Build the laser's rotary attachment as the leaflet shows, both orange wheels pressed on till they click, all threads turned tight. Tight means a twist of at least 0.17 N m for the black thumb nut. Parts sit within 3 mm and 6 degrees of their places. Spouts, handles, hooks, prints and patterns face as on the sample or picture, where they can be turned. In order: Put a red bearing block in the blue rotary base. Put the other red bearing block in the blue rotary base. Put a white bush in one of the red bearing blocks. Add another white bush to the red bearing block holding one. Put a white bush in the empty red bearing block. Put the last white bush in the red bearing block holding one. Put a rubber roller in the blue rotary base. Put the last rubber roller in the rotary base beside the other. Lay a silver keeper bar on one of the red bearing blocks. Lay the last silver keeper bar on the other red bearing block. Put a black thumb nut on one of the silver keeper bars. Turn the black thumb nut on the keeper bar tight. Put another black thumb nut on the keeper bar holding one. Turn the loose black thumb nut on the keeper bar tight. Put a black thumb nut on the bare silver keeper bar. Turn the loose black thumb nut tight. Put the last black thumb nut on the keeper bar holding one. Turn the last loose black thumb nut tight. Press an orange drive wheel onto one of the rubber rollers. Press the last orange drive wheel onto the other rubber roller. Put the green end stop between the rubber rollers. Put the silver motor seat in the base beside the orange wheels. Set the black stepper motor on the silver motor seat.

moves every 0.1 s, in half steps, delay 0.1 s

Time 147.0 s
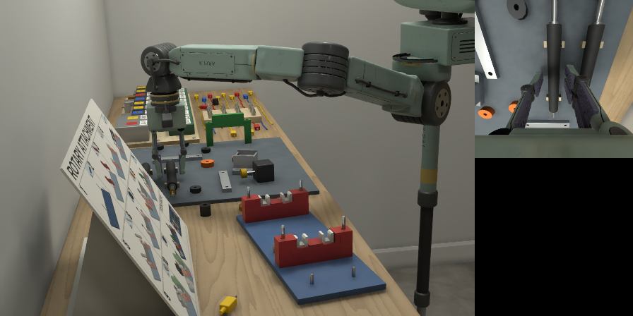C517 R460615604500600500401500487038e544557570

R500514500
hold
hold
R500500500500500500476
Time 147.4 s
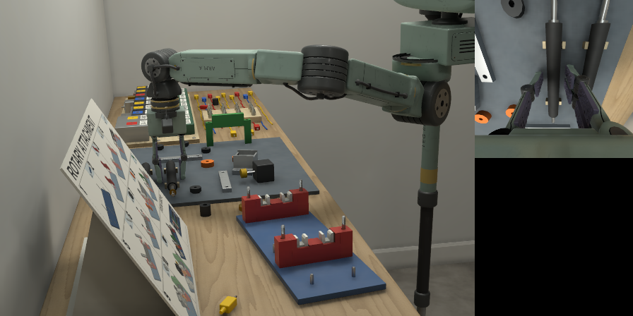C517 R460617604500600500401500488038e544557570

hold
hold
hold
hold
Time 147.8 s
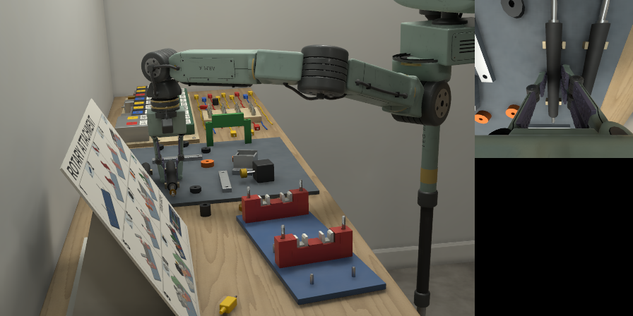C517 R461617604500600500401500488021e544557570

hold
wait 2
R500500500500500500490
hold
hold
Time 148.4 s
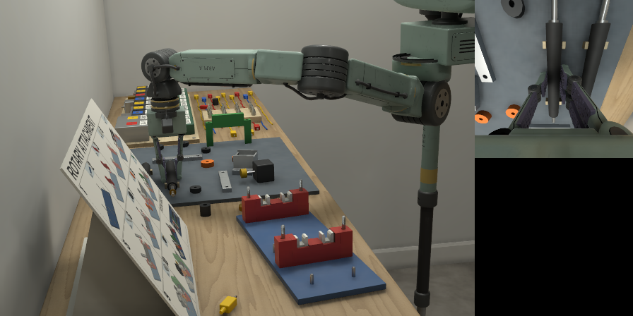C517 R460617604500600500401500488021e544557570

hold
hold
R501474498
R506448492
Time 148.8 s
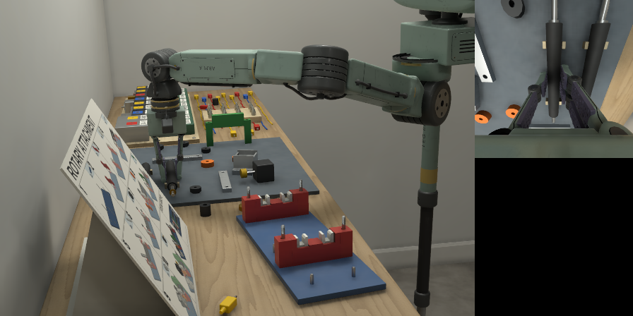C517 R461616604500600500401500488021e544557570

R524432465
R540438437500498500500e548476464
R553452414500496500500e559500445
R558466405500496500500e565506441
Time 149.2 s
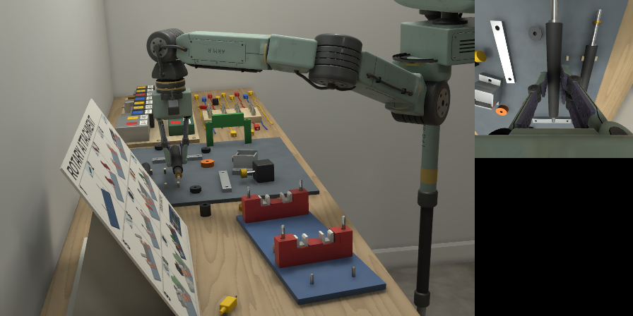C517 R468603593499600500401499486021e553552563

R561478404501496498500e569502447
R561480404501496498500
R560482402501494498500
R561484400
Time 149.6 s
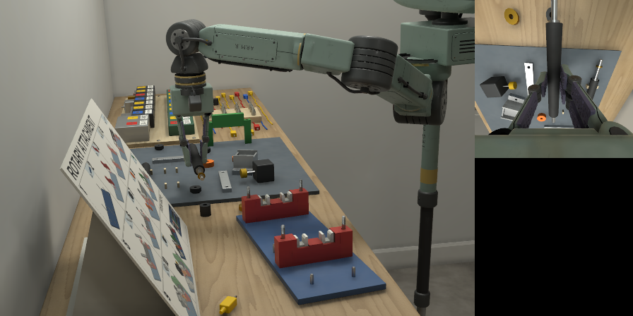C517 R481599572500600500401500483021e568552553

R561484404498496499500
R561484404498496499500
R561482404500496500500
R560484402500496500500
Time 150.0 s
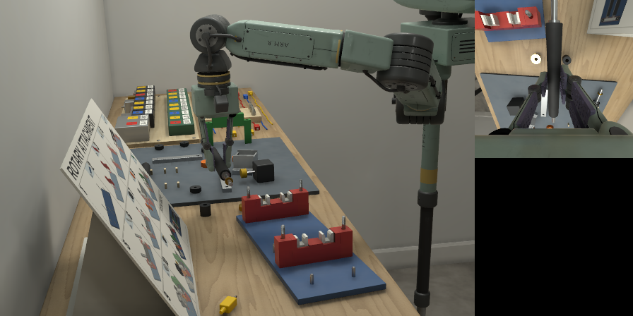C517 R493595552500600500402500480021e582551547

R562484403500496500500
R561484404499494497500
R562486403
R559490404498496499500
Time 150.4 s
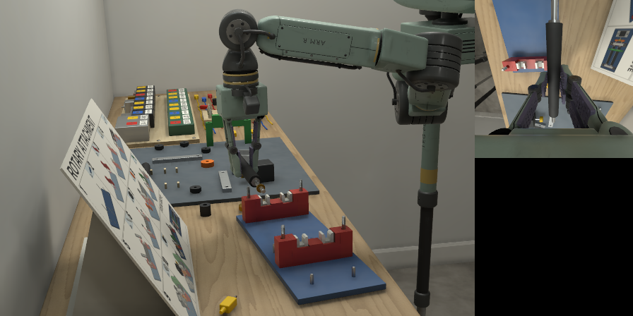C517 R506592532500600500403500477021e593551544

R553496412500496500500
R544504430500496500500
R534514447
R526522461
